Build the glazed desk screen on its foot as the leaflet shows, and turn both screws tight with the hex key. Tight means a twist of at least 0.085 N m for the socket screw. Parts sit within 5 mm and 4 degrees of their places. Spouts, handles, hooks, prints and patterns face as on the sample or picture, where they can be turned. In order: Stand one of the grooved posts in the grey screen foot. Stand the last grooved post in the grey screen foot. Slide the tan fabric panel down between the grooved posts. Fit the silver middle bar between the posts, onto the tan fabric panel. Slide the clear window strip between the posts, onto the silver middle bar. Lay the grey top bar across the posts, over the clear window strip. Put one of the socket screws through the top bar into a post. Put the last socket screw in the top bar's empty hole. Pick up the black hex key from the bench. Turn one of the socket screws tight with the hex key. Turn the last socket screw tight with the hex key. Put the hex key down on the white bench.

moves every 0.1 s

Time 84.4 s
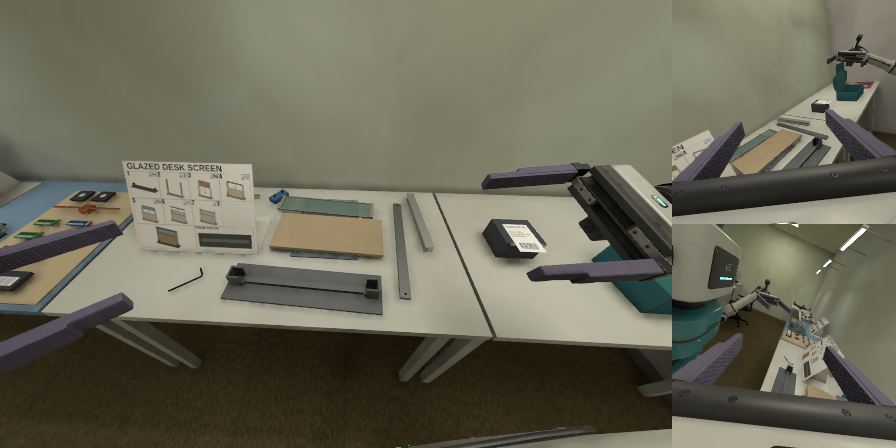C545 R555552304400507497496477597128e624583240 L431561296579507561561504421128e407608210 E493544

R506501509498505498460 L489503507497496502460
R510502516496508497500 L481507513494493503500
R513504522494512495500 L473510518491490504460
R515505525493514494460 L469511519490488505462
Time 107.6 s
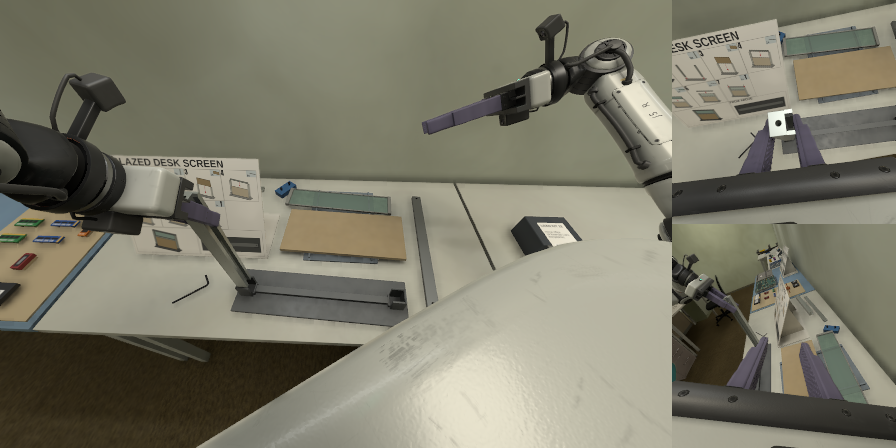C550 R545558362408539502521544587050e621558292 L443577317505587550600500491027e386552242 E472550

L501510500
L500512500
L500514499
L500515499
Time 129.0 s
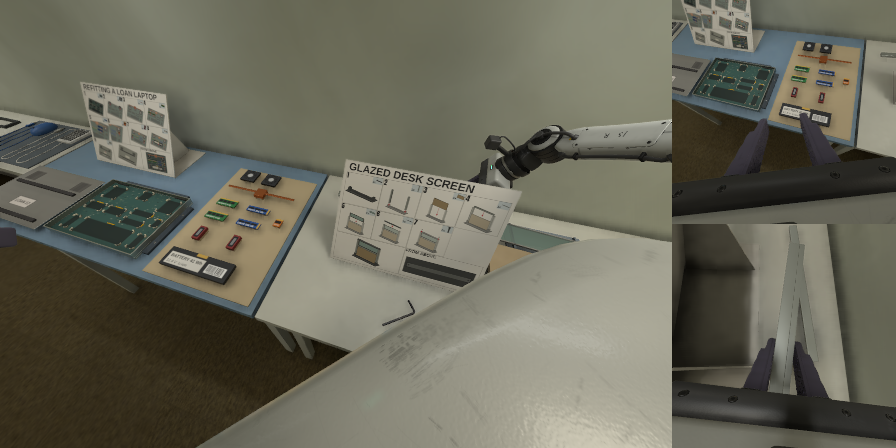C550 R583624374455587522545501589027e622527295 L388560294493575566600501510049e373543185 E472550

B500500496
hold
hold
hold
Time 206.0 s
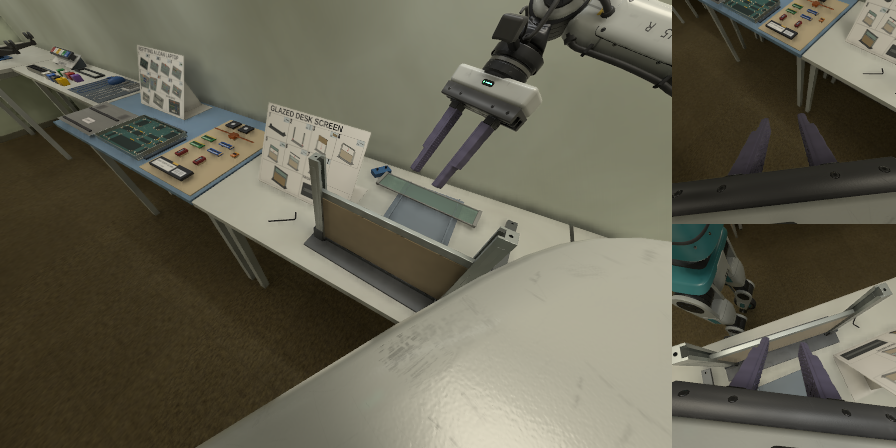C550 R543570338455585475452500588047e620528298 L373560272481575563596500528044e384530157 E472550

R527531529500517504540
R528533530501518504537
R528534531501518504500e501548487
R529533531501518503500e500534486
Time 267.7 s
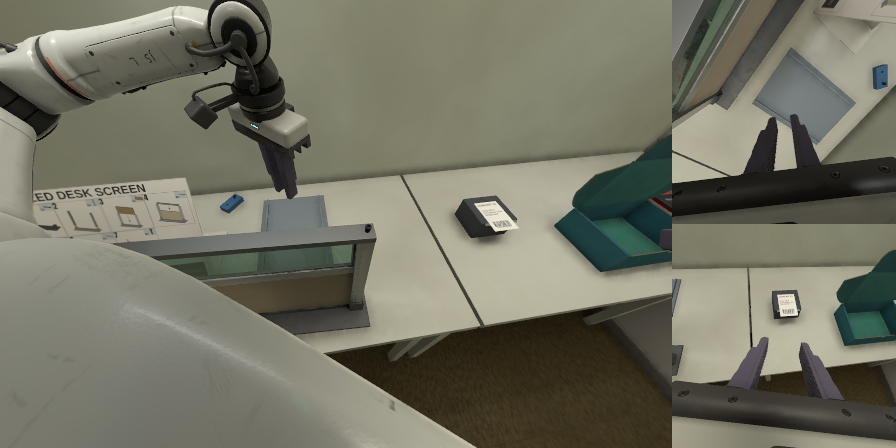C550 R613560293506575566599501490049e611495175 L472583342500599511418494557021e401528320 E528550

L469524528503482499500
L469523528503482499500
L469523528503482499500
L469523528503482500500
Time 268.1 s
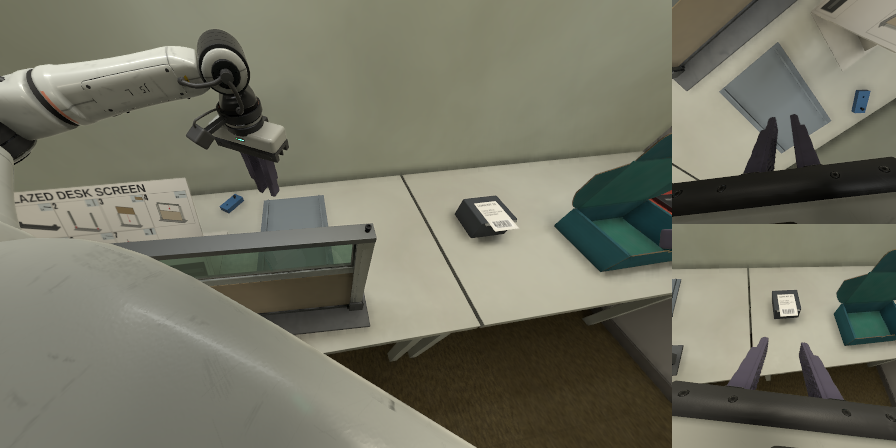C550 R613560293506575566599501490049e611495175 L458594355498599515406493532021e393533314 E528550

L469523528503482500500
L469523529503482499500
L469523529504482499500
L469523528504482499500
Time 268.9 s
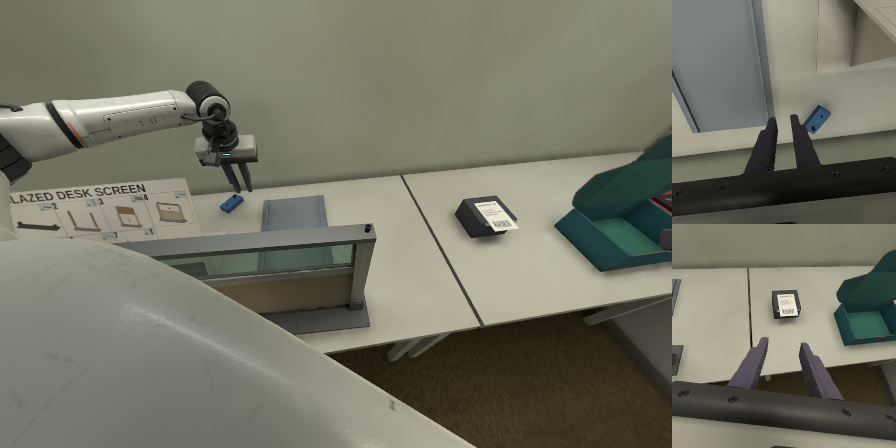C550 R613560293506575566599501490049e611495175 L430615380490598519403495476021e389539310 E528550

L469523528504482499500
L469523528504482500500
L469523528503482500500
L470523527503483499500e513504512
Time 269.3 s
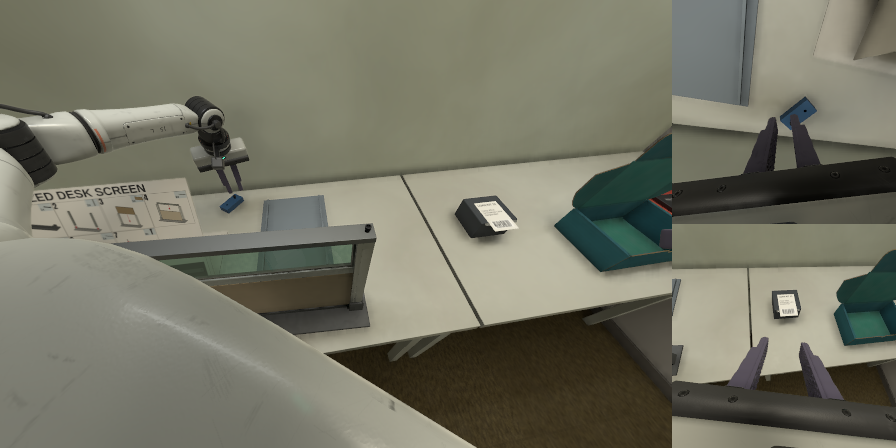C550 R613560293506575566599501490049e611495175 L418624391486597520412497453021e392541313 E528550

L474523523503486499500
L480522518503489500500
L489519511502493500500
L495513506501497500500
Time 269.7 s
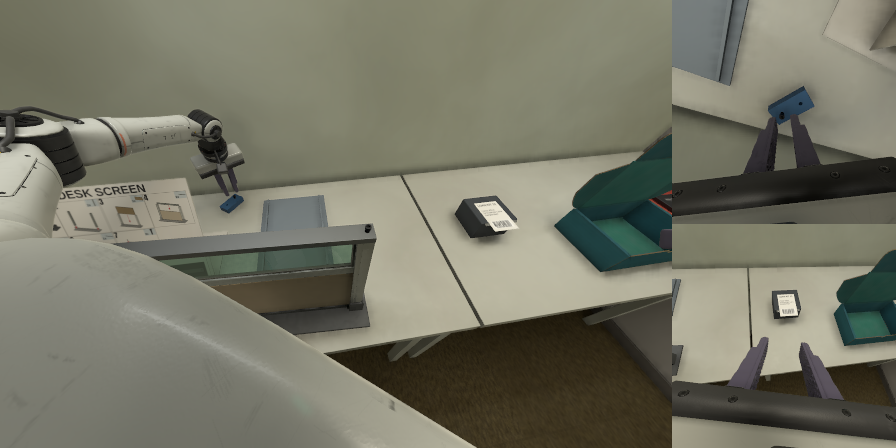C550 R613560293506575566599501490049e611495175 L409635399484597520422500438021e398544317 E528550

L499506502
hold
hold
L500500500
L500501500
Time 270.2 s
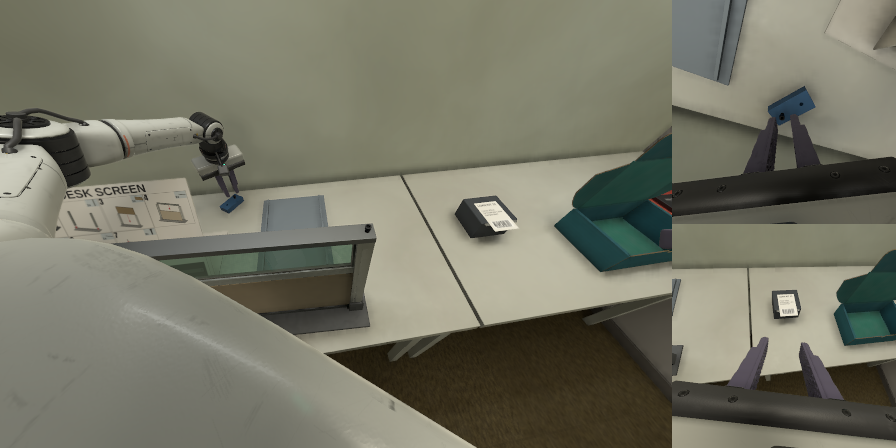C550 R613560293506575566599501490049e611495175 L408635399483596520422500438021e398545318 E528550

L500504500
L501507501
L501510502500500499500
L501511502
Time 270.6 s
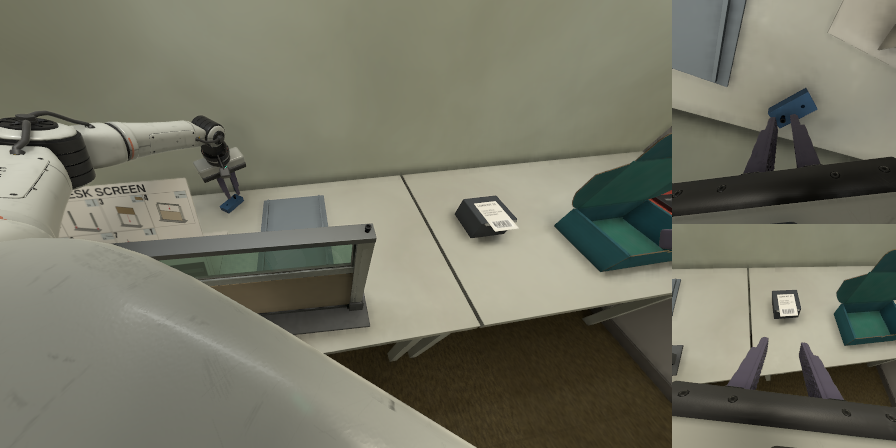C550 R613560293506575566599501490049e611495175 L409638400484597520422500438021e400546319 E528550

L500509502
L499506501
hold
hold
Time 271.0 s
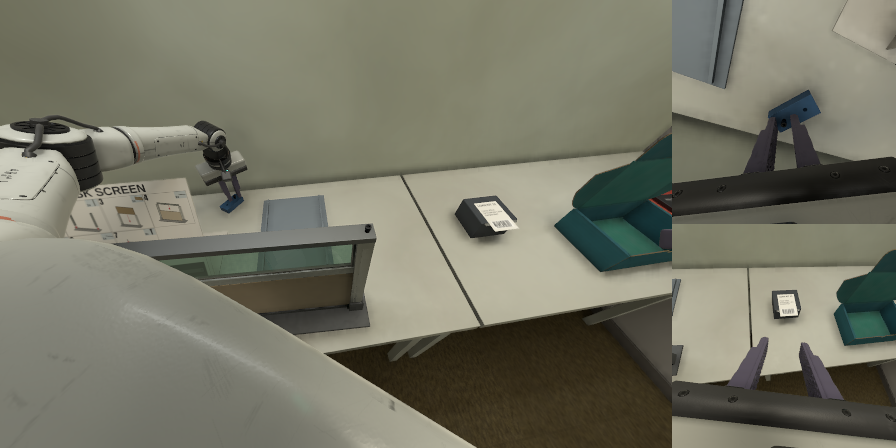C550 R613560293506575566599501490049e611495175 L409641400484597520422500438021e401548319 E528550

L501500500501500500479
hold
hold
hold
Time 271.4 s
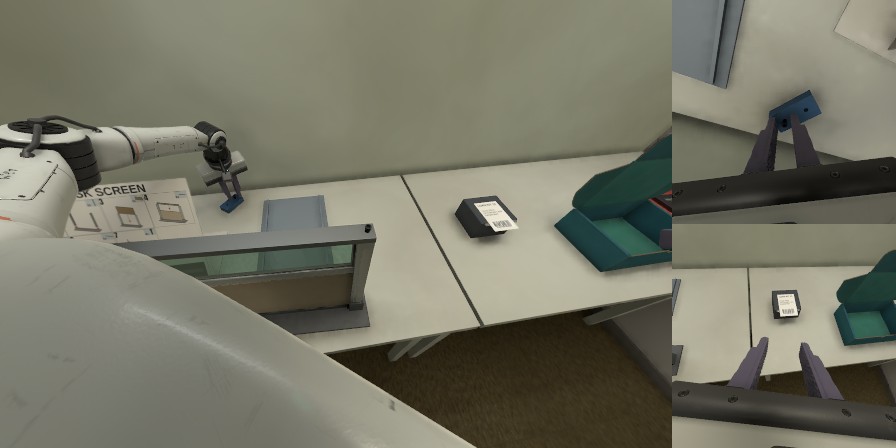C550 R613560293506575566599501490049e611495175 L409641400484596521422501438021e400548319 E528550

hold
hold
hold
hold
L500494500
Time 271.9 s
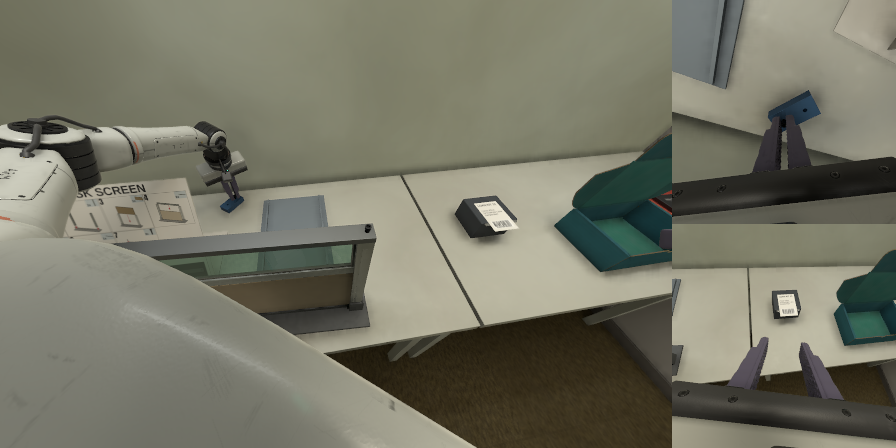C550 R613560293506575566599501490049e611495175 L409641400484596521422501438008e400547319 E528550

L500487500
L500477499
L501469498
L505465496499502500500
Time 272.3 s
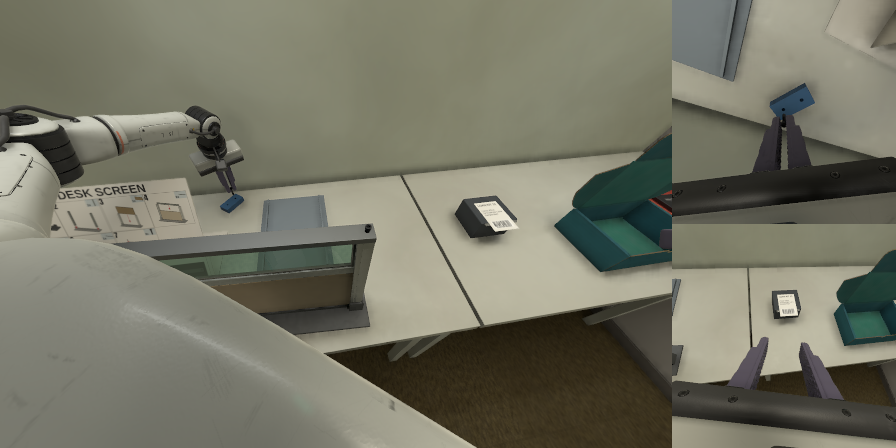C550 R613560293506575566599501490049e611495175 L409632400484596521422501438008e397544317 E528550

L509464494499504500500
L516464489500509500500
L524465485500513500500
L529466482499516500500
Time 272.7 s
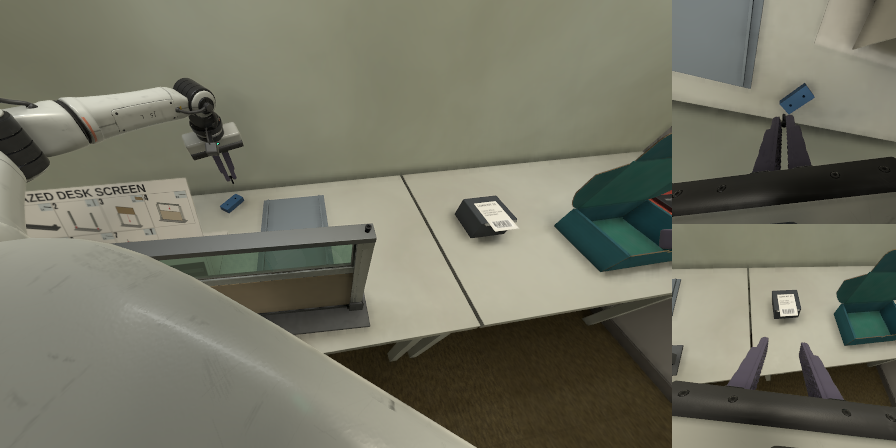C550 R613560294506575566599501490049e611495176 L418614394488596524413501451008e392539313 E528550

L532467480499518500500
L532467479499519500500
L532466479499519500500
L533466480499519500500
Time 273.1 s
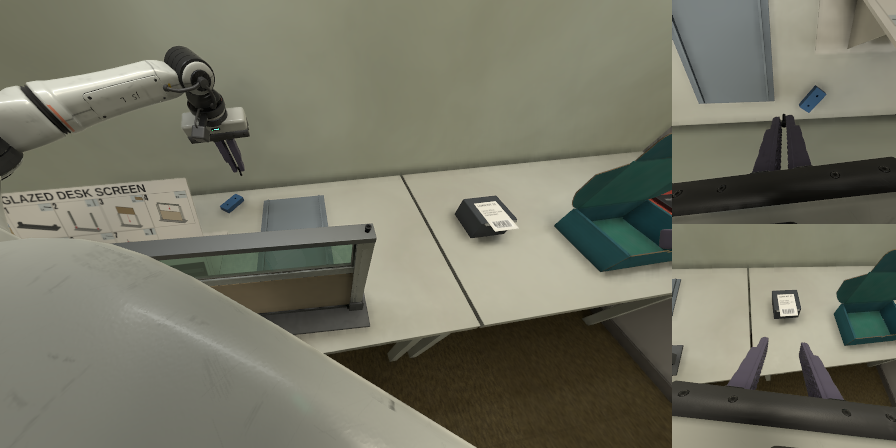C550 R613560293506575566599501490049e611495176 L432598385494596526402500478008e388537310 E528550

L534467479499519500500
L533467479500519500500
L533466479500519500500e503491502
L533466479499519500500e506488505
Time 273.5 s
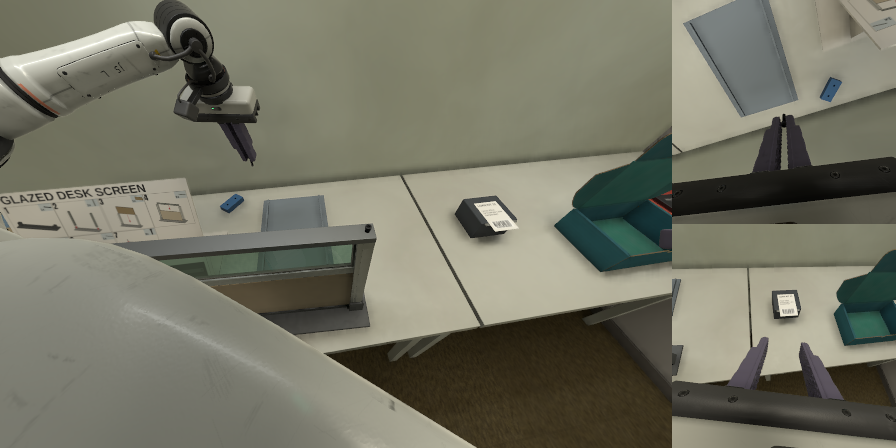C550 R613560293506575566599501490049e611495176 L447583376502596527400500508008e389534310 E528550

L533467479499518500500e508489507
L532467479499518500500e509491508
L532466479499519500500
L533466479500519500500
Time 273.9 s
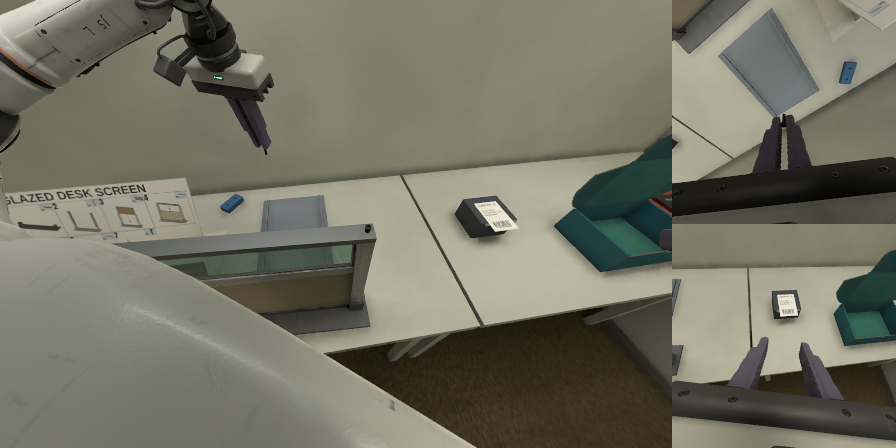C550 R613560293506575566599501490049e611495175 L461568366509596525407499536008e393529313 E528550

L533466479500519500500
L531468480499518500500
L528471482499516500500
L521478486500512499500
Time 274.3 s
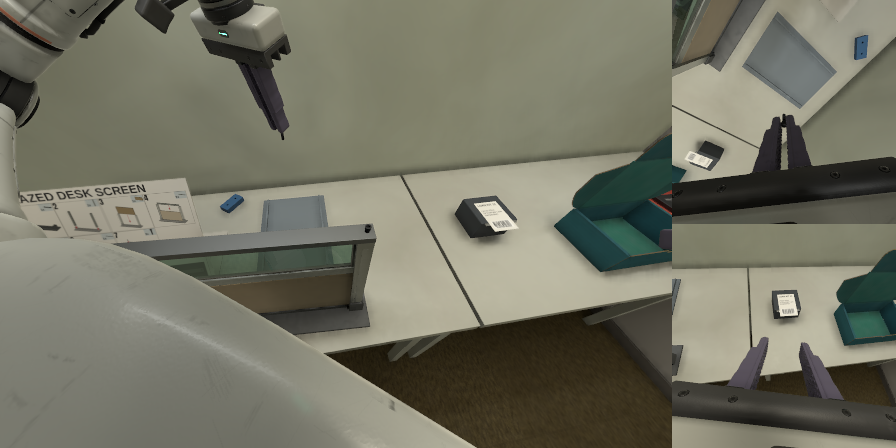C550 R613560293506575566599501490049e611495175 L474554357515597521419499559008e400523318 E528550

L514486491500508499500
L506493496
L502498499500501500500
hold
hold
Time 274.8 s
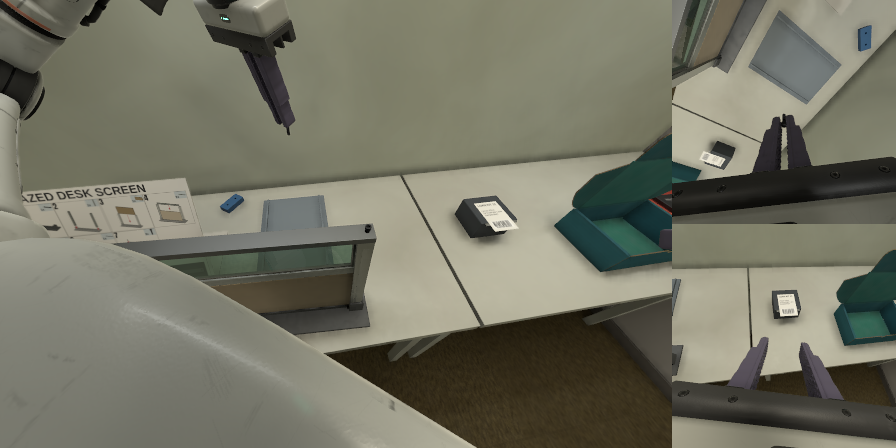C550 R613560293506575566599501490049e611495175 L477552356516596521422500563008e403522320 E528550

hold
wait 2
B497500504
B487500514
B472499527
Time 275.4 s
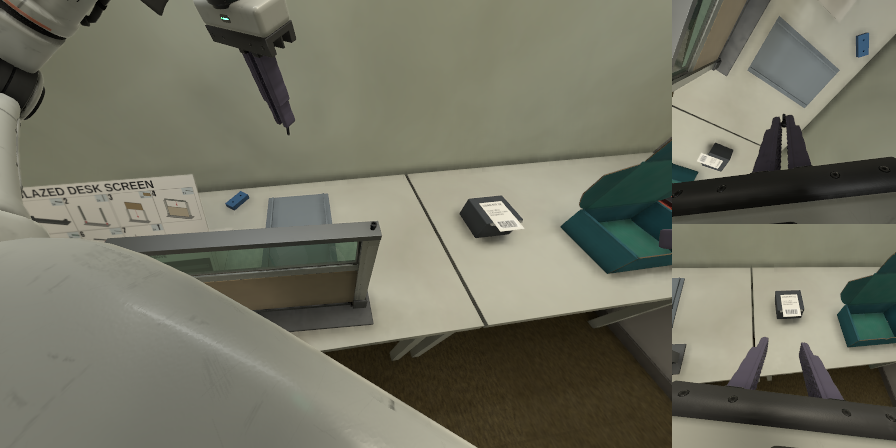C550 R613560293506575566599501490049e611495175 L477552356516597520422500563008e404521321 E528550

R498498498 L497498497 B459499540
R497498498 B449498550
R498499500 L498499499 B443497556
B441497559
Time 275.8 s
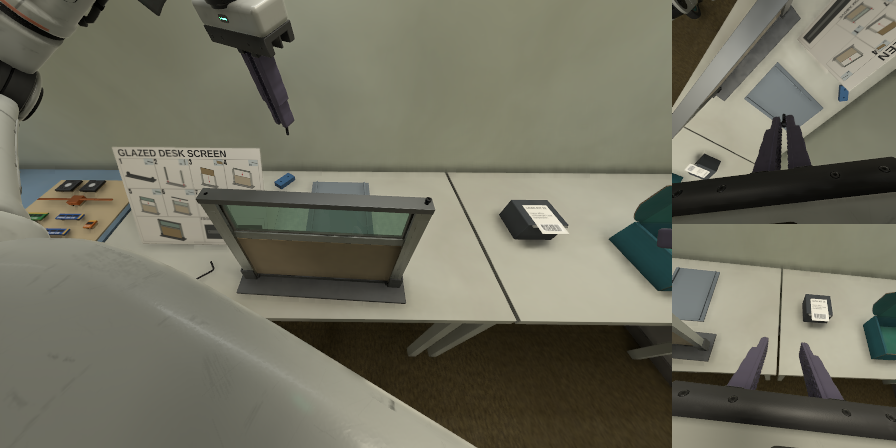C550 R613560294506575566599501490049e612494176 L476552356517596521422500563008e407522324 E528550

B444497557
B449497551
B458498542
B471499530
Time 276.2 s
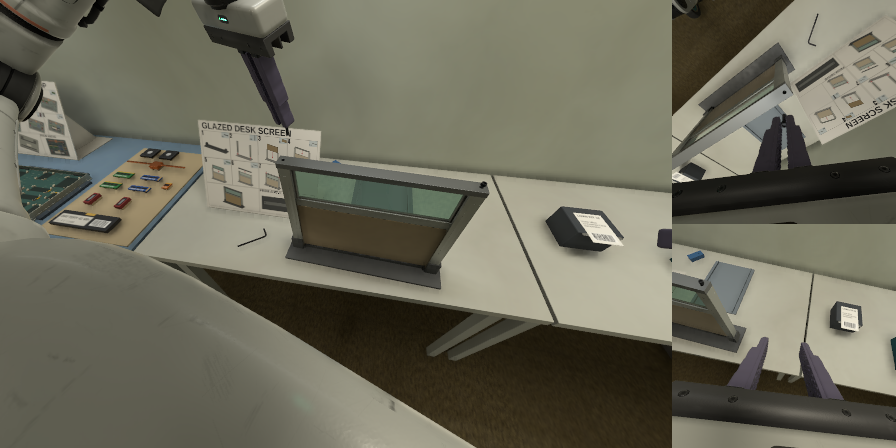C550 R613560294506575566599500490049e612494177 L476552356517596521422500563008e405522322 E528550

R502501501 L502501501 B485500516
R503502501 L503502503
L503501502
hold
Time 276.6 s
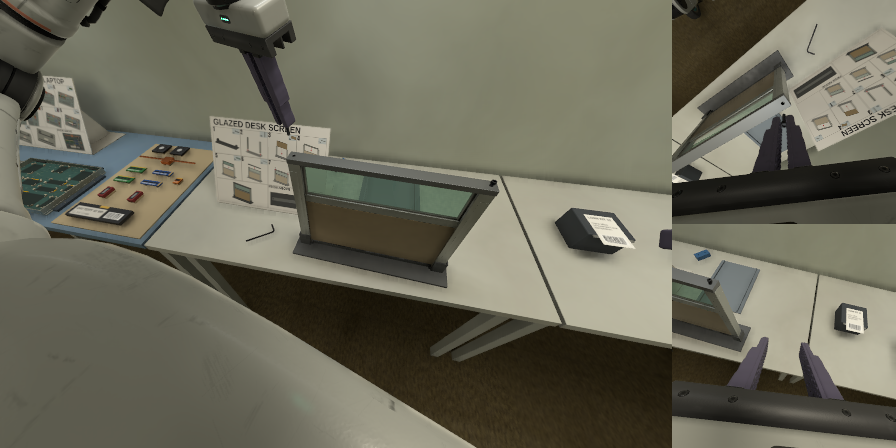C550 R613560293506575566599501490049e611495175 L477552356516597520422500563008e402522319 E528550

hold
hold
hold
hold
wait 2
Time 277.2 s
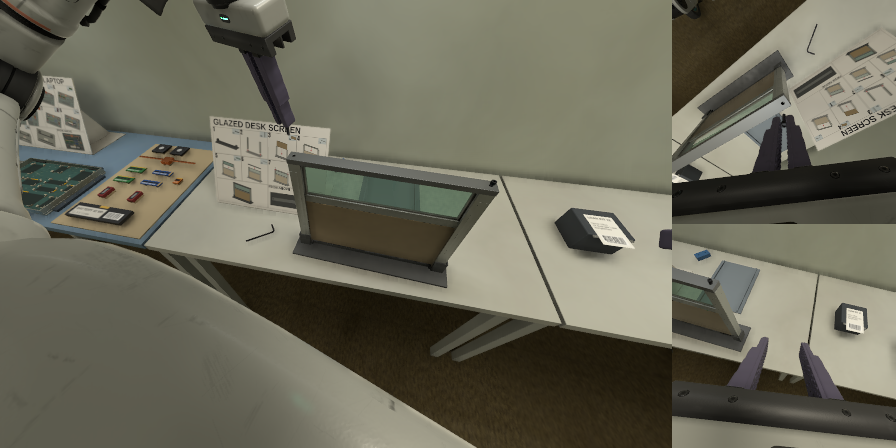C550 R613560293506575566599501490049e611495175 L477552356516596521422500563008e403522320 E528550

hold
L500500500500498500500
L500501500500496500500
L501502500499493500500
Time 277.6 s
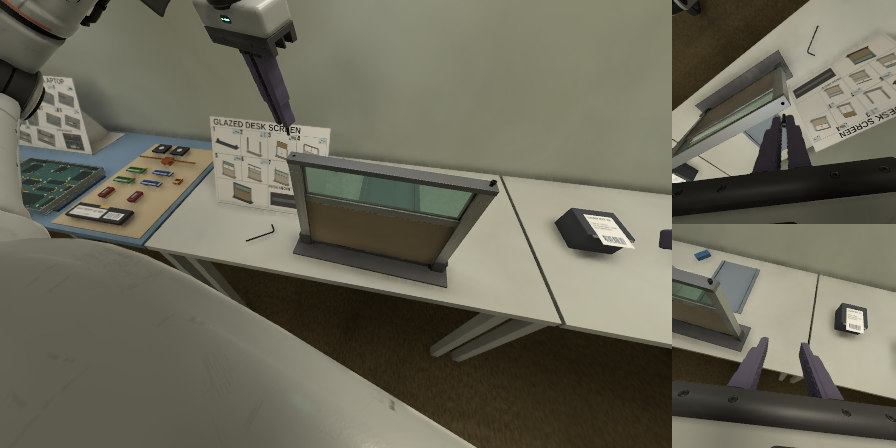C550 R613560293506575566599501490049e611495175 L477552356516596521420500561008e403522320 E528550

L501504500499491500500
L500508500499491499500
L500512500500494499500
L500516500500497500500
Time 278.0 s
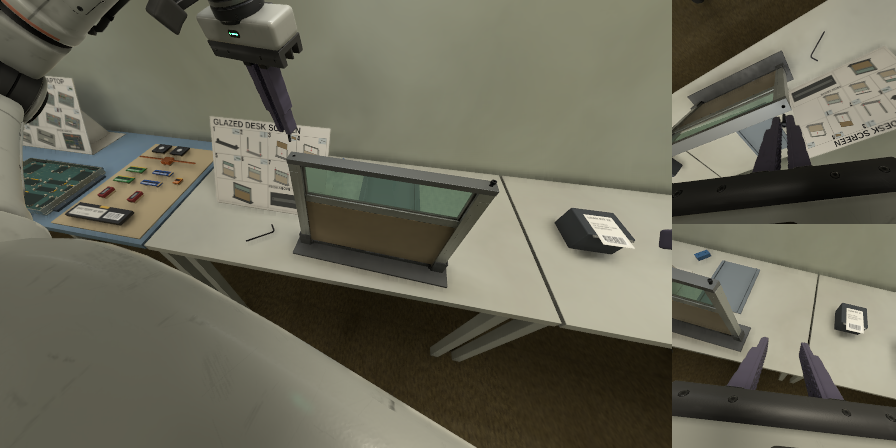C550 R613560293506575566599501490049e611495175 L477556356514597522413501550008e403522320 E528550

L500517500
L500513500
L500508500
hold
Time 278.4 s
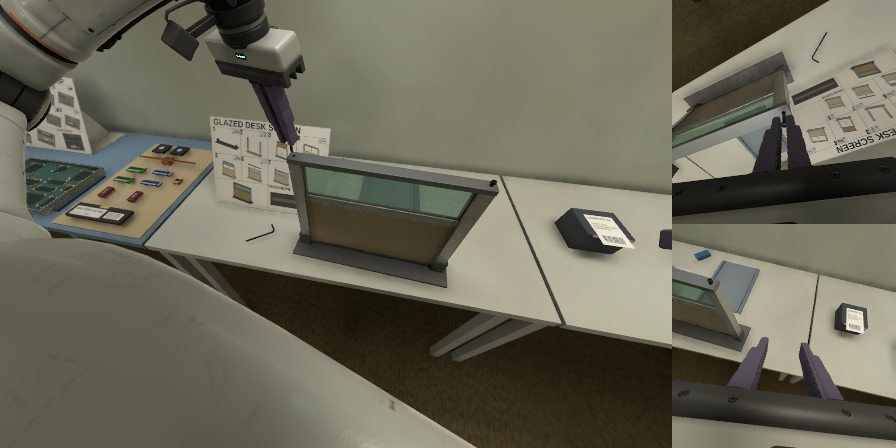C550 R613560293506575566599501490049e611495175 L477561356514597522413501550008e402525320 E528550

hold
hold
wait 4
L501502500
L501503501
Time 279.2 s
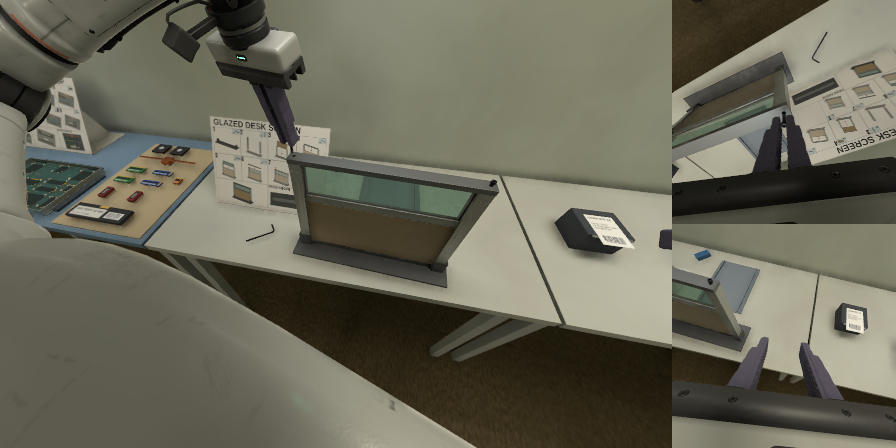C550 R613560293506575566599501490049e611495175 L477561356514597522413501550008e402525320 E528550

L501505501500500499500
L501506501
L501507501501500499500
L501507501
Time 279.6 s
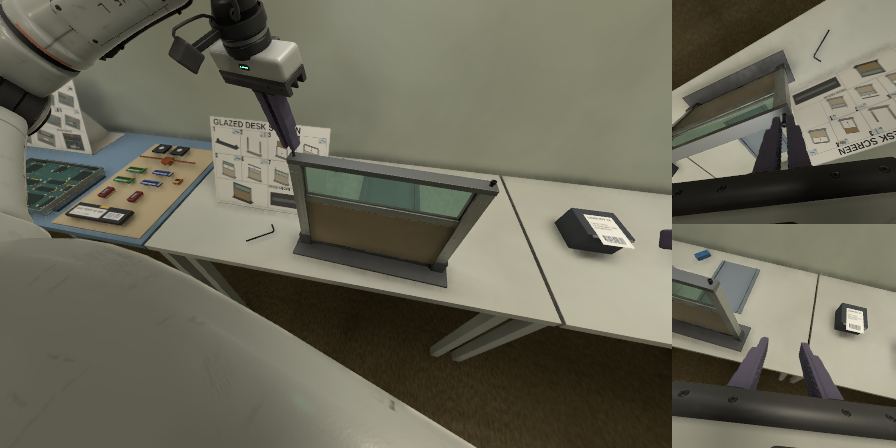C550 R613560293506575566599501490049e611495175 L478564356515596523413502550008e401526319 E528550

L500507500
L500507500
L500507500
L500508500
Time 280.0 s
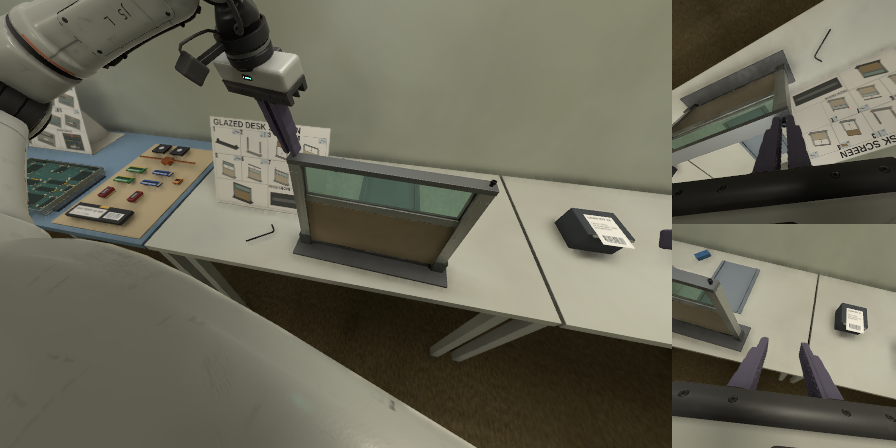C550 R613560293506575566599501490049e611495175 L478567356515596523413502550008e400527319 E528550

L500507500
L500505500
hold
hold
hold
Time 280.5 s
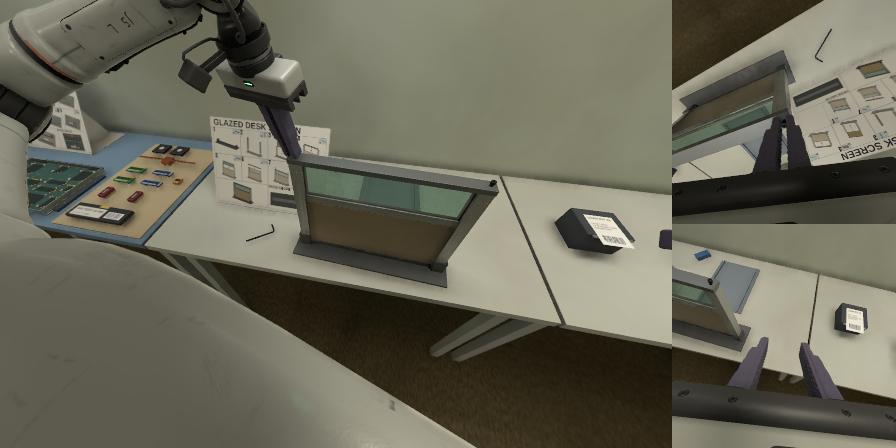C550 R613560294506575566599501490049e611495176 L478569356515596523413502550008e400528319 E528550

L500502500499500500516
hold
hold
hold
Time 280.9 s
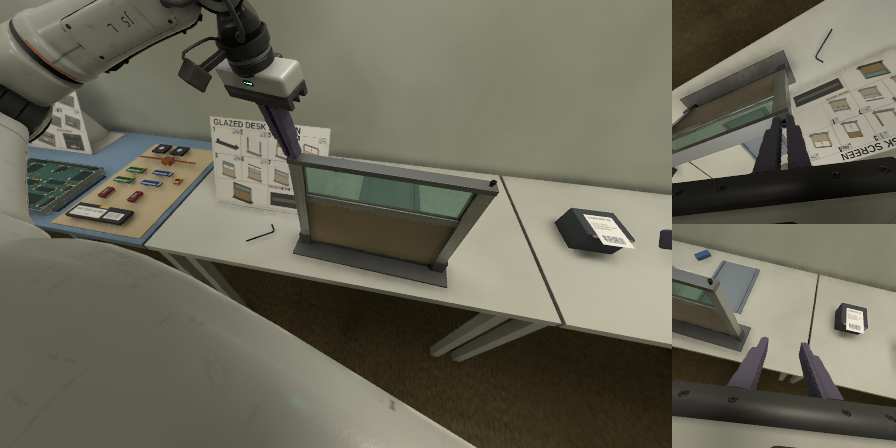C550 R613560293506575566599501490049e611495176 L478569356515596522413502550014e400528319 E528550

hold
hold
hold
hold
L499495500
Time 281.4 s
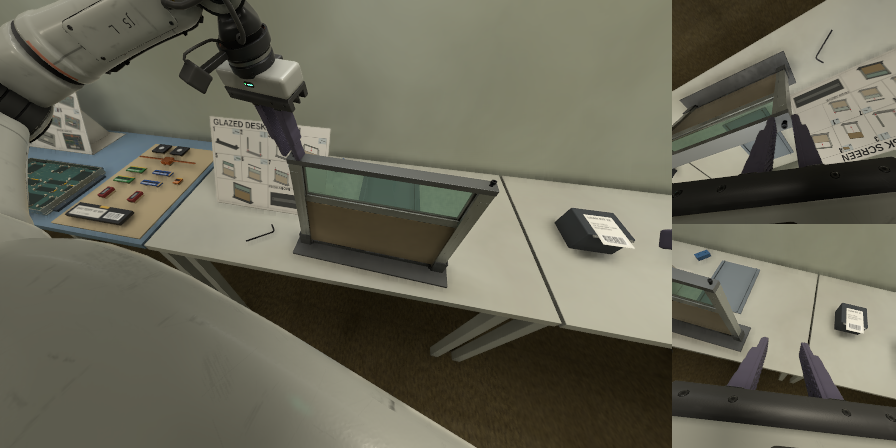C550 R613560293506575566599501490049e611495175 L478569356515596522413502550024e400528319 E528550

L499490499
L499482497
L497476496
L497474496
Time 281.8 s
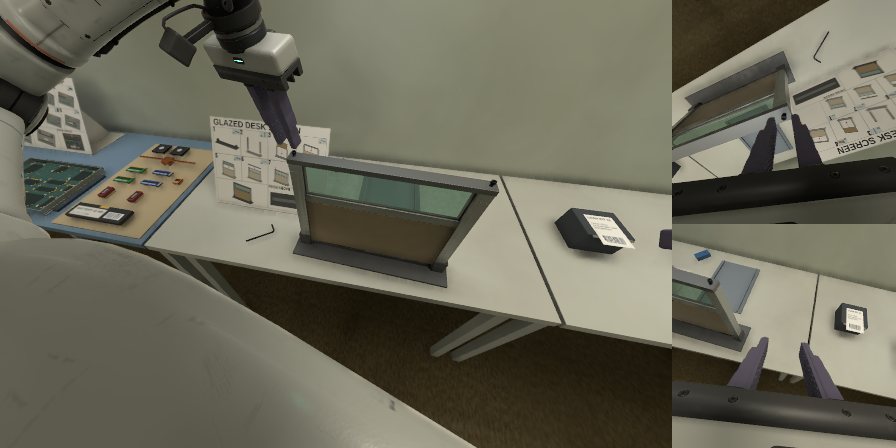C550 R613560293506575566599501490049e611495175 L477560355515596522413502550024e400526319 E528550

L497475495e502488499
L498480497
L499487498
hold
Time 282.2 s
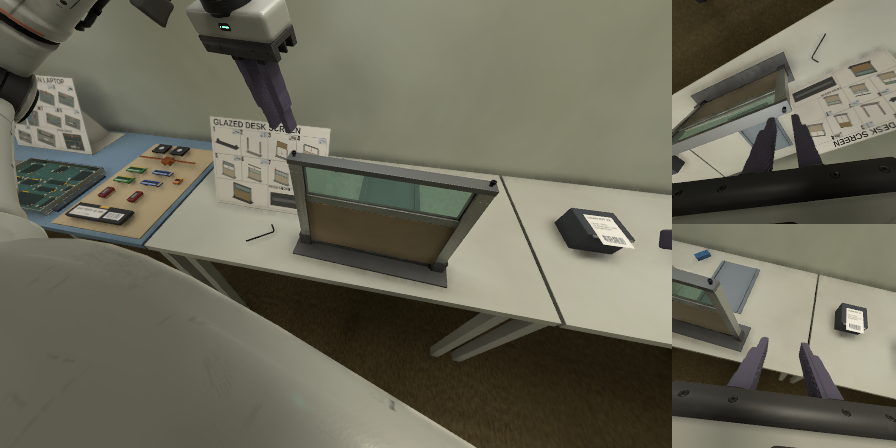C550 R613560293506575566599501490049e611495176 L476553354515596522413502550024e401522319 E528550

L500499500
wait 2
B502500503
B506500513
B511500528
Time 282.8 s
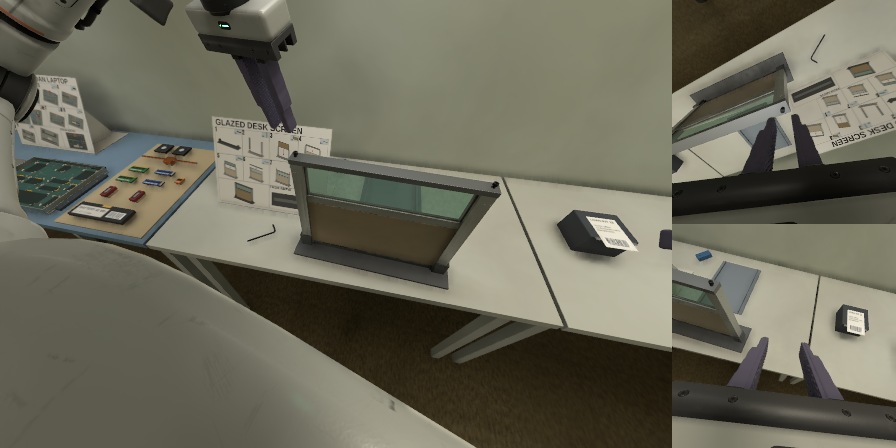C550 R613560294506575566599501490049e611495176 L476553354515596522413502550024e402522319 E528550

L499501501500499500500 B517501542
R499500502 B522501553
L499501501 B525501561
B527502567
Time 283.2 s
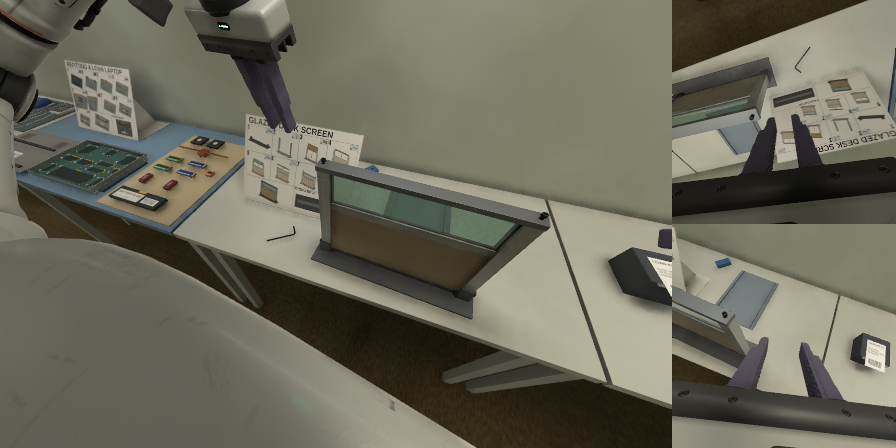C550 R613560294506575566599501490049e611495176 L476553353515596522413502549024e401522319 E528550

R500500501 L499500500 B528502570
R499500501 B528502571
B527502567
B525501561
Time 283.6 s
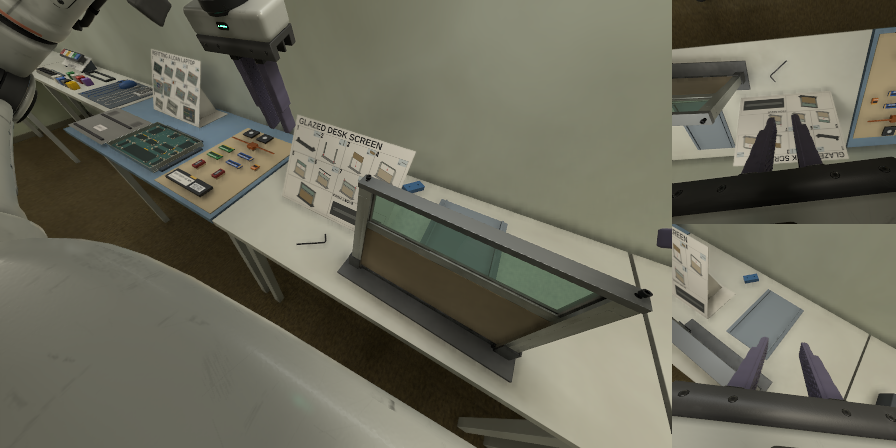C550 R613560294506575566599501490049e611494176 L475553353515596522413502549024e401522318 E528550

B521501552
B516501540
B510501527
R500499498 L501499499 B505500513
